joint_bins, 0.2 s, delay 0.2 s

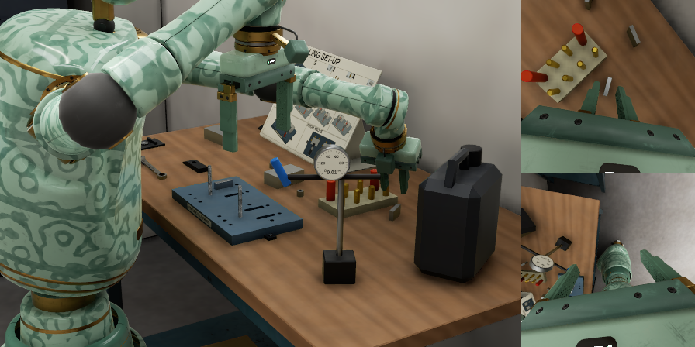R joints 149 67 -100 112 -119 147 -152, 397 -334 333, -1 0 -100, -61 -79 0, 110. L joints 92 4 -79 54 97 -129 -22, 657 122 74, 17 41 -90, 92 -40 -1, 30. Torso joints 224. Base. Camera 433 -1515 716, -3 94 -35, 100 3 -1

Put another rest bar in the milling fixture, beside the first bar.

128 128 128 128 128 128 128 255 128 128 128 128 128 128 128 69 128 128 128 128
